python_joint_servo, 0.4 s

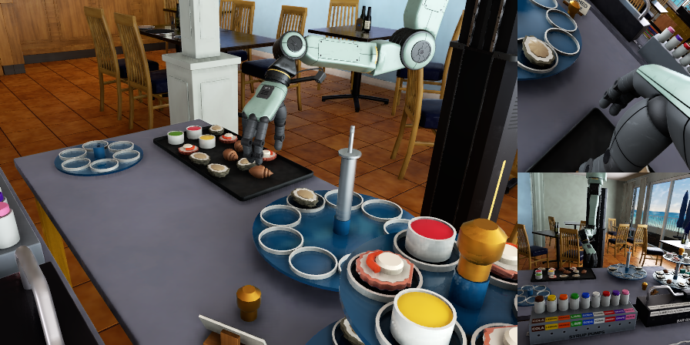R joints 2 6 92 25 -71 -44, 586 75 103, 0 1 -100, 78 62 0, 85, tips 19 4 149, 31 108 150, 8 107 150, -13 48 79. Torso joints 826. Base. Camera 903 1034 517, -27 -86 -43, -96 29 1
arm.servo_j([0.043, 0.103, 1.614, 0.439, -1.232, -0.760])
arm.gripper.move(0.085)
arm.move_thumb(0.019, 0.004, 0.149)
arm.move_index(0.031, 0.108, 0.150)
arm.move_middle(0.008, 0.107, 0.150)
arm.move_ring(-0.013, 0.048, 0.079)
torso.move(0.826)
base.move(0.000, 0.000, 0.000)

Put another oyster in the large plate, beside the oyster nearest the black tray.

arm.servo_j([0.244, 0.199, 1.440, 0.554, -1.308, -1.070])
